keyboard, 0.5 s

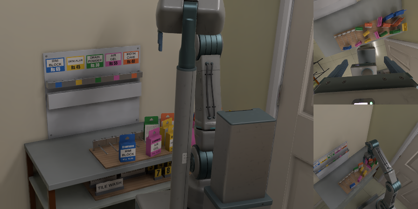R 84 348 1617, 0 100 0, 96 0 29, 110. Base. Camera 818, 1 34 94, 100 -3 0

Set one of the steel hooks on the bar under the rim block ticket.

B 9 0 2.7
